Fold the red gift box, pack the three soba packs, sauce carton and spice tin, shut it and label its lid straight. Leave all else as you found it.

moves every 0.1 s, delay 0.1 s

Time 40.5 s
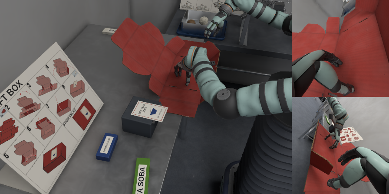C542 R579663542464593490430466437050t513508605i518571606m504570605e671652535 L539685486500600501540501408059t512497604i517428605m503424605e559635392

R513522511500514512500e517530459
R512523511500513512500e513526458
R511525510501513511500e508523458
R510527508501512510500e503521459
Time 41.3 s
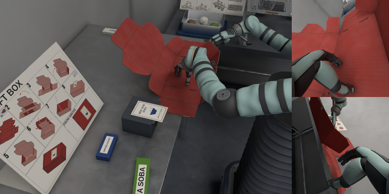C542 R584685549438579504428445457050t513508605i518571606m504570605e675669507 L539685486500600501540501408059t512497604i517428605m503424605e559635392

R485505507500501501500
R483490509500499500500
R489474505501494499500
R496463499503488498500
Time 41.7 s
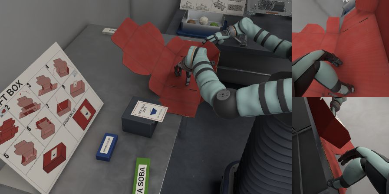C542 R578682552437578502430445455050t513508605i518571606m504570605e670668512 L539685486500600501540501408059t512497604i517428605m503424605e559635392

R498462494503485496500
R497465490502484494500e498480535
R494467487502484492500e494478535
R493469483503484490500e492475535
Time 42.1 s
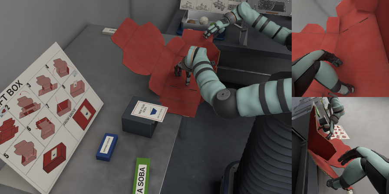C542 R577667547445583492438453438051t514507605i518571606m504570605e670659527 L539685486500600501540501408059t512497604i517428605m503424605e559635392

R492472480503485488500e489473534
R491474478503486487500t498502499
R489478472503488487500
R487482465504490486500
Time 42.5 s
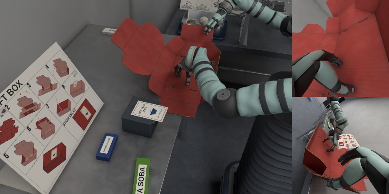C542 R574656537464592488444468423051t512507604i518571606m504570605e664647540 L539685486500600501540501408059t512497604i517428605m503424605e559635392

R486486461505491486500
R486490459506491486500e469480514
R486496458508491487500t500503500e465484509
R487503458509490489500e464488504
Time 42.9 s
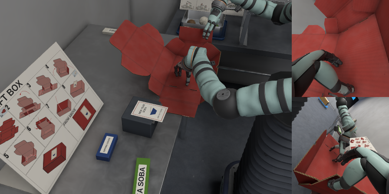C542 R569653520486599495451488414051t512507604i518571606m504570605e651638547 L539685486500600501540501408059t512497604i517428605m503424605e559635392

R488509459508491491500e466495498
R489514460506492494500t501503501e469503492
R490518461504492496500t501504501e473510487
R490519464503493498500e477513484
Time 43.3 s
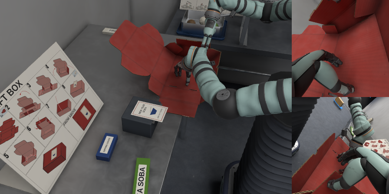C542 R564659503497600504462502408053t511505604i518571606m504570605e637638544 L539685486500600501540501408059t512497604i517428605m503424605e559635392

R494512477502496500500
R499502494t502506500
R504489516498503501500t502506500
R508480533496507502500
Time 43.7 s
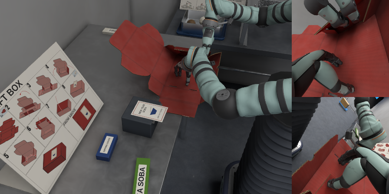C542 R564660500496600505463504407049t512510605i518571606m504570605e635639543 L539685486500600501540501408059t512497604i517428605m503424605e559635392

R510480541494508502500
R511483544493508503500t501501500e529493511
R511487546492508504500t501500500e530498507
R512491546492508504500t500499500e528499504
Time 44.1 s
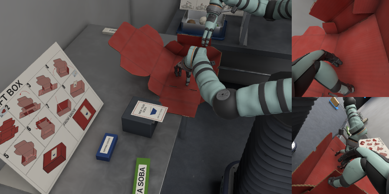C542 R568653518491600496453492412047t514511605i518571606m504570605e648635548 L539685486500600501540501408059t512497604i517428605m503424605e559635391

R513496546493505504500t500498500e524499503
R513497545494501503500t500498500e517496503
R508483535498500501500t499498500
R502468522502500499500t499498500
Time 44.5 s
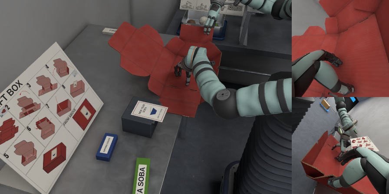C542 R573649536487598488450483415049t513509605i518571606m504570605e655632551 L539685486500600501540501408059t512497604i517428605m503424605e559635391

R499476510 L500509498
R499491503
hold
R500499500
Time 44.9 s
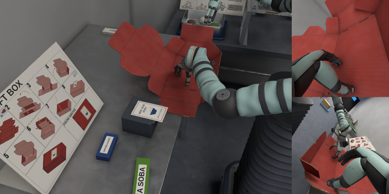C542 R573643539488599490450485415050t513508605i518571606m504570605e654627553 L539685486500600501540501408059t512497604i517428605m503424605e559635392

hold
Le510515502
Le520526504
Le525529506
Le526527508
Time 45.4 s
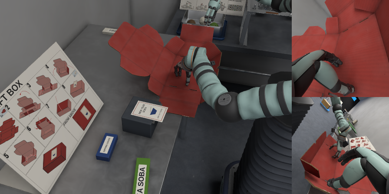C542 R573643539488599490450485415050t513508605i518571606m504570605e654627553 L539685486500600501540501408059t512498604i517428605m503424605e565642393

Le527525510
Le521517509
hold
hold
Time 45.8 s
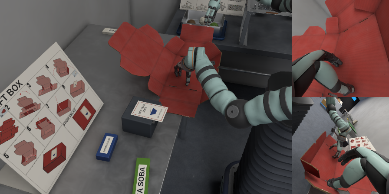C542 R573643539488599490450485415050t513508605i518571606m504570605e654627553 L539685486500600501540501408059t512498604i517428605m503424605e572649395

R495502497500508499500t500497500i500502500m500503500 L500497498t501498501i501502500m500504501e496497499
R490504495500516498500t500494500i500506500m500506500 L500485497500499500500t501490501i500507500m500507500e488491495
R489504493501519497500m500506500 L497472494503497499500t501477498i500516498m500511499e481486487
R491503491501519497500 L497467487506494498500t502464493i499523496m500514498e480486479
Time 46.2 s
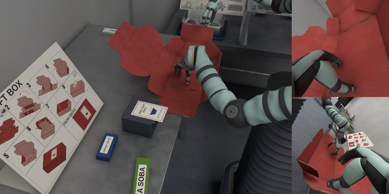C542 R570645538489599491437486424058t513504605i518575606m504574605e655629552 L539681486500600501541501409048t513492605i518432605m503429605e567646392

R494502492500515499500 L497474485507494498500t500505500i500494501m500498501e487493480
R497500495500507500500 L499487491
L500497498501499499500
hold
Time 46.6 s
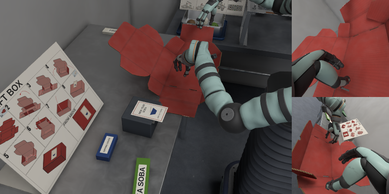C542 R567646536490599494424488436062t513502605i518577606m504577605e656630552 L538673482502600509547507412043t513487605i517432606m503431605e564644387

R501500500
hold
hold
R500499497500503500500 L500494495502499500500
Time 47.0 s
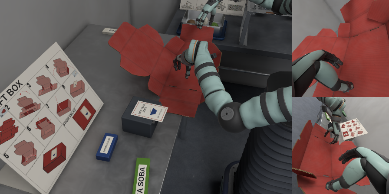C542 R567646536490599494424488436062t513502605i518577606m504577605e656630552 L538673482502600508547507412050t513492605i517430606m503429606e564644387

R498500496500505499500 L499489492505497499500
R498500496500506499500 L498488492506497499500
R497500496501508499500 L498488491506497499500
R494502494501512499500 L496485486508494498500
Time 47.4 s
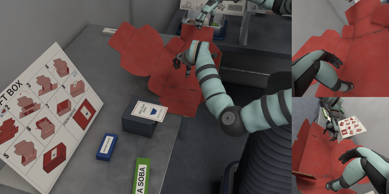C542 R566647535490599495419489442062t513502605i518577606m504577605e656630552 L537669480503599515550512414050t513492605i517430606m503429606e564646382

R491503493500516498500 L494480481511491497500
R490504492500518498500 L494478478512490497500
R490504493501518498500 L493478478512490497500
R490505493501518497500e490504498 L493479479512491497500
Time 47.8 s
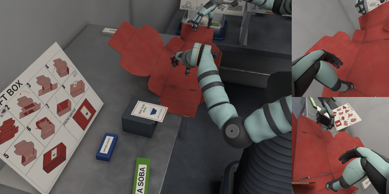C542 R562649533493600497407492463062t513502605i518577606m504577605e654630552 L534660472503595531562523425050t513492605i517430606m503429606e566650372

R490505493500518498500 L494480481511491497500
R490505493500518498500 L497487488507494498500
R490506492500518498500
R490509493500518498500
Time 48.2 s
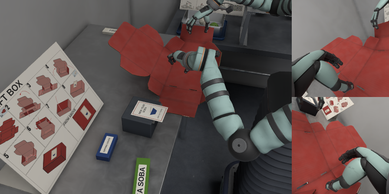C542 R557652530496600499401496490062t513502605i518577606m504577605e649632551 L532654466503590544570530435050t513492605i517430606m503429606e569652368

R490514493501518497500
R492526494501515498500
R494537495500511499500
R498542497e502526483
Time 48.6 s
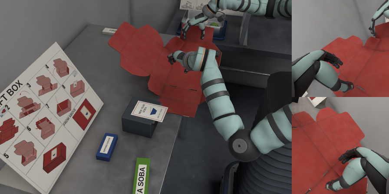C542 R553662528500600500401500515062t513502605i518577606m504577605e645637547 L532654467503590544570530435050t513492605i517430606m503429606e569652368

R501541499
R502533501501500500500
R502525502
R502519503
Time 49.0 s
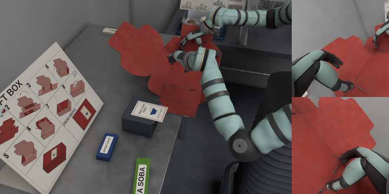C542 R553678528500600500402501517062t513502605i518577606m504577605e647645542 L532654467503590544570530435050t513492605i517430606m503429606e569652368

R502515503
R502508502
hold
R501499499
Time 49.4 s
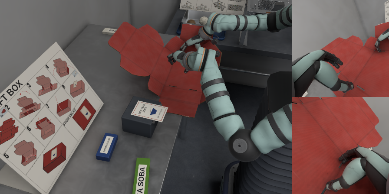C542 R553684530500600500402500517062t513502605i518577606m504577605e649646541 L532654467503590544570530435050t513492605i517430606m503429606e569652368

hold
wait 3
R501497499
hold
hold
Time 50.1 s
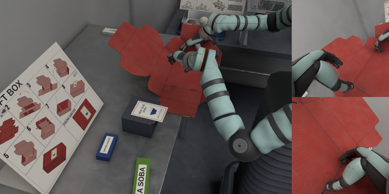C542 R554684530500600500402500517062t513502605i518577606m504577605e649646541 L532654467503590544570530435050t513492605i517430606m503429606e569652368

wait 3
B500499500
hold
B500498500
B500498500
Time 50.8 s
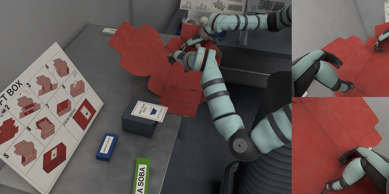C542 R554684530500600500402500517062t513502605i518577606m504577605e649646541 L532654467503590544570530435050t513492605i517430606m503429606e569652368

B500497500
B500497500
B500497500
B500496500
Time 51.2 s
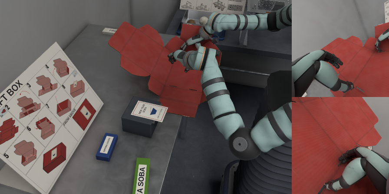C542 R554684531500600500402500517062t513502605i518577606m504577605e649646543 L532654468503590544570530435050t513492605i517430606m503429606e569652370

B500496500
B500496500
B500496500
Rm499500500 B500495500
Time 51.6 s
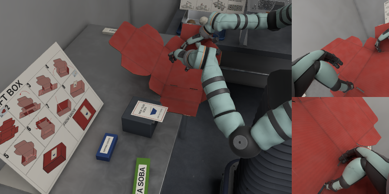C542 R555684533500600500401500517062t513502605i518577606m504577605e650646544 L533654470503590544570530435050t513492605i517430606m503429606e570652371

B500495500
B500495500
B500495500
B500495500
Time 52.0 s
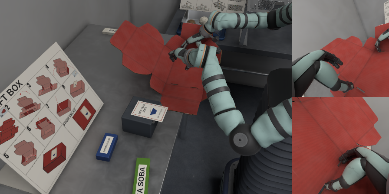C542 R555684535500600500401500517062t513502605i518577606m503577605e650646547 L534654472503590544570530435050t513492605i517430606m503429606e570652373

B500494500
Rm500499500 B500494500
B500495500
B500495500
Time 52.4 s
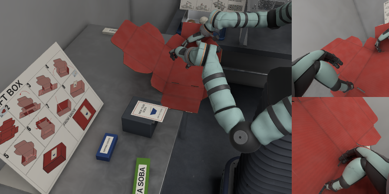C542 R556684538500600500401500517062t513502605i518577606m503577605e651646549 L534654475503590544570530435050t513492605i517430606m503429606e571652376

B500495500
B500495500
B500495500
B500495500
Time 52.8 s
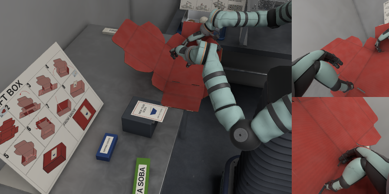C542 R557684540500600500401500517062t513502605i518577606m503577605e652646551 L535654476503590544570530435050t513492605i517430606m503429606e572652378

B500495500
B500496500
B500496500
Rm500501500 B500496500
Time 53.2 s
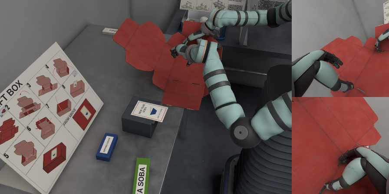C542 R557684541500600500401500517062t513502605i518577606m504576605e652646553 L536654478503590544570530435050t513492605i517430606m503429606e572652380

B500497500
B500497500
B500497500
B500498500
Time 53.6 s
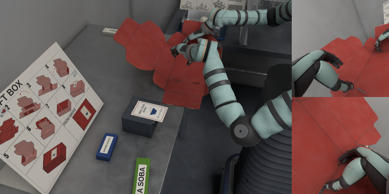C542 R558684543500600500401500517062t513502605i518577606m504577605e653646554 L536654480503590544570530435050t513492605i517430606m503429606e573652381

B500498500
hold
Rm499499500
hold
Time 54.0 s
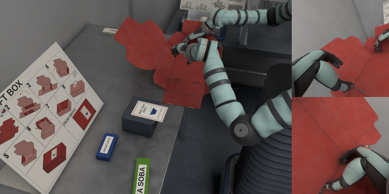C542 R558684543500600500401500517062t513502605i518577606m504577605e653646555 L536654480503590544570530435050t513492605i517430606m503429606e573652382

B500499500
B500497500
B500495500
R501499500 B500493500
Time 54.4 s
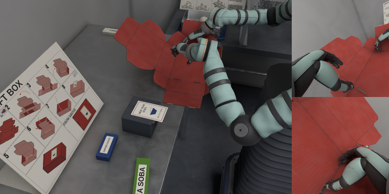C542 R558684544500600500401500517062t513502605i518577606m503577605e653646556 L536654481503590544570530435050t513492605i517430606m503429606e573652383

B500492500
B500492500
B500492500
Rm500500501 B500493500
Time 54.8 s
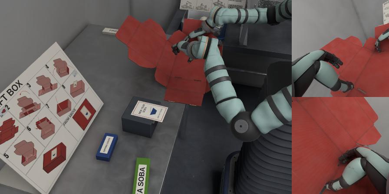C542 R559684548500600500401500517062t513502605i518577606m503577605e654646559 L538654485503590544570530435050t513492605i517430606m503429606e574652386

hold
hold
Rm501500500
hold
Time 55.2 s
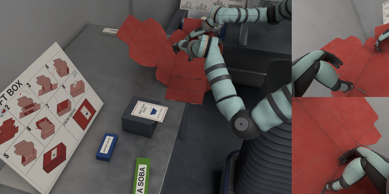C542 R559684549500600500401500517062t513502605i518577606m503577606e655646560 L538654486503590544570530435050t513492605i517430606m503429606e575652387

hold
hold
R500497496500493500500m499500500 L499500497506495499500
R498495491500486500500 L496501493512490497500
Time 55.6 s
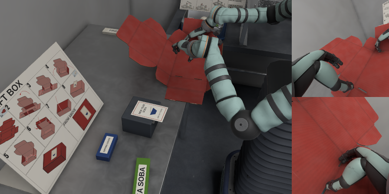C542 R559684548500600500401500513062t513502605i518577606m504577606e654646560 L537654485502588547572531438050t513492605i517430606m503429606e576653386

R497494490500483500500 L495502492514488497500
R497495491500483500500 L495503493514488497500
R498495491500483501500 L495503494514488497500
R498495491500483501500 L494503493514488497500
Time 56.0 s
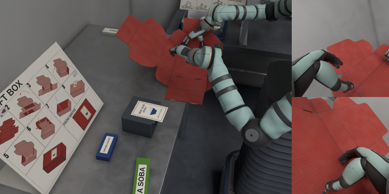C542 R558682544500600501401500487062t513502605i518577606m503577606e652642563 L535655483496576564583538460050t513492605i517430606m503429606e587662385

R498495490499483500500 L493504492513487497500
R497496490500483500500 L490505491513487497500e522511502
R497497491500483500500 L481508487514488497500e512506496
R497498490500483500500 L472511483513489497500e508504496
